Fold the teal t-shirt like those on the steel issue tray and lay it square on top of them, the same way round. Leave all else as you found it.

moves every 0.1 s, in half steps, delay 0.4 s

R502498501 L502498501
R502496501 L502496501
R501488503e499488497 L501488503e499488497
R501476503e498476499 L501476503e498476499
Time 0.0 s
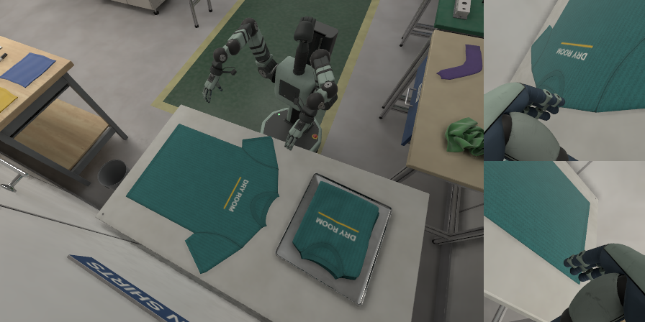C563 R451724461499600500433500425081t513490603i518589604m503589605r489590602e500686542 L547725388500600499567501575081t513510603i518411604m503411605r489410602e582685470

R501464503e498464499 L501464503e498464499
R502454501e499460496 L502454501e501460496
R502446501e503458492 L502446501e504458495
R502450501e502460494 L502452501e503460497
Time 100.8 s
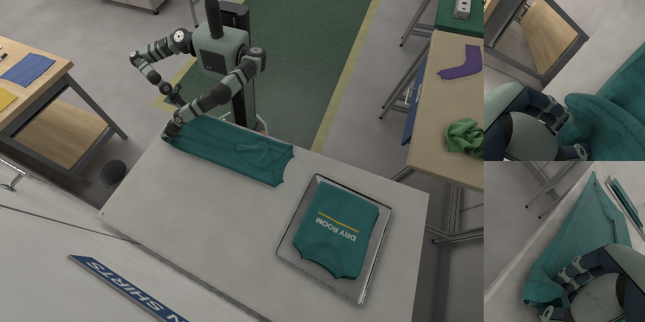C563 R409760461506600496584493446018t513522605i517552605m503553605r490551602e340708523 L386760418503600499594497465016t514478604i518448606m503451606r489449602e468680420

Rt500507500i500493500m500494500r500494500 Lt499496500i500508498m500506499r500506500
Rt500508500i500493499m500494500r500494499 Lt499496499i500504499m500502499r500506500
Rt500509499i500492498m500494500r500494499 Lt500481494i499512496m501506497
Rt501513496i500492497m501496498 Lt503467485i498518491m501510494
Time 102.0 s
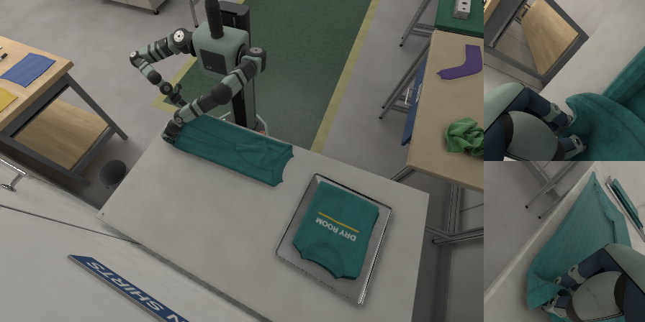C563 R409760461505600496584493447000t513529606i518542605m505543606r489540603e340708523 L386760417503600499594497465002t514472605i518458605m504458606r489461603e469680420

R504492501 L512488496502500501500
R506476500503500503500 L513472494501500503500
R508456501502500505500 L510454497502500505500e520484492
R511440500502500507500 L510442497502500505500
R514432496504500508500 L512434496502500507500
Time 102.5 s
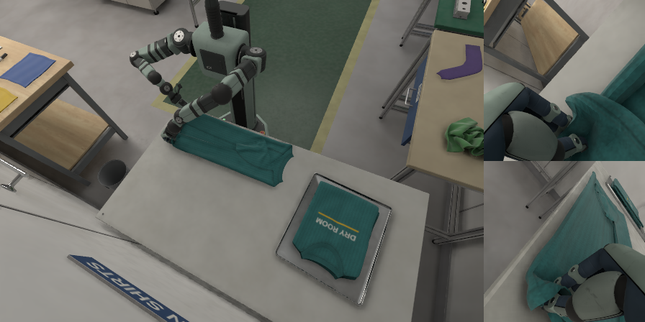C563 R409760461505600497584494447000t512530606i518542605m503543606r489540603e340708522 L387759417503600499594497465001t514472605i518458606m503459606r489461603e470679420

R517432495504500508500 L517430495504500508500
R520432492504500508500 L520430492504500508500
R522432491504502508500e510440448 L522432491504500508500
R525432490504502506500e513428456 L525434490504500508500
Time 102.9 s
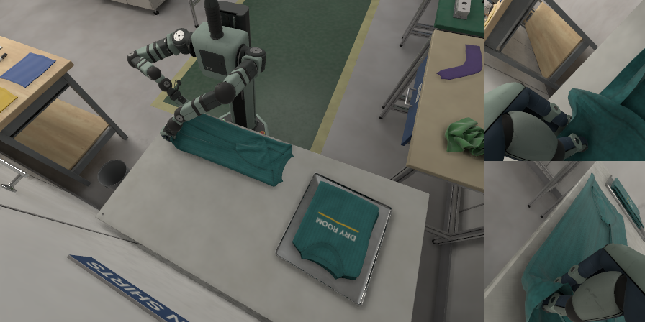C563 R410752461502600498584497447000t513530606i518542606m503543606r489540603e339704518 L388751416501600500594500465001t514472605i518458606m504459606r489461603e474675418

R529434489504500506500e520428456 L530436487504500506500
R532436486504500508500e527426454 L532436486504500506500
R536440483504500508500e533430454 L535438485504500508500
R540440482504500508500e539430456 L538440483504500508500
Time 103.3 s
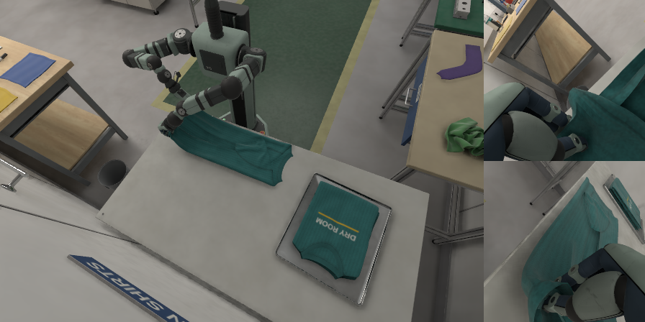C563 R414737459497600501584503446000t513530606i518542606m503543606r489540603e341693507 L391736414495600503593506465001t514472605i518458606m504459606r489461603e482667417

R542442483504500508500e540430463 L542444483504500508500
R543444481502500507500e546436465 L543444481502500507500
R547448480502500505500e550436471 L545446480502500505500
R548450479502500505500e555434475 L548450479504500506500
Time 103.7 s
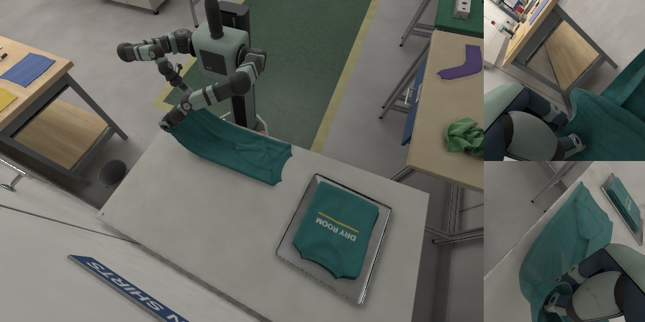C563 R421722455491599504584510446000t513530606i518543606m503543606r489540603e348672495 L399721411489599506593513465001t514472604i518458606m504459606r489461603e494661416

R545456480502500507500 L548456479504500506500
R543464481502500505500 L543464481502500505500
R532474486503500503500 L532474486501500504500
R520482492501500503500 L520484492501500503500
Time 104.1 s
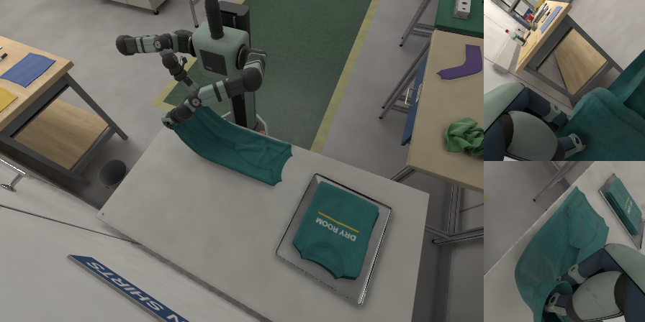C563 R430710451486599507583516447000t513530606i518543606m503543606r489540603e359657489 L408709406484598508592518466001t514472604i518458606m504459606r489461603e505657417

R509490499 L509490499
hold
hold
R499500502
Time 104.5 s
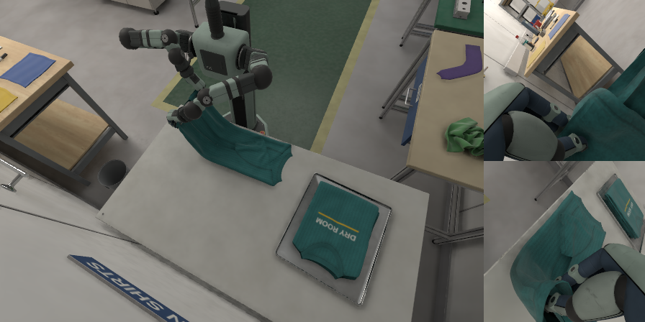C563 R438703447482598509582520447000t513530606i518543606m503543606r489539603e368651485 L416702402480597510591522466001t514472604i518458606m504459606r489461603e512656417

L499500502
hold
hold
R498500506 L497500503
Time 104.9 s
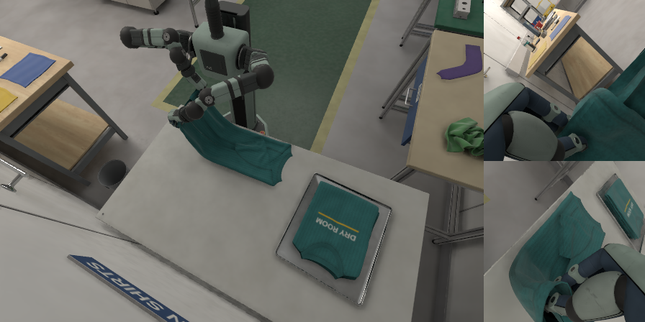C563 R439702446482598509582520447000t513530606i518543606m503543606r489539603e369650484 L417701402480597511591522466001t514472604i518458606m504459606r489461603e512656417

hold
hold
R499498502
hold
hold
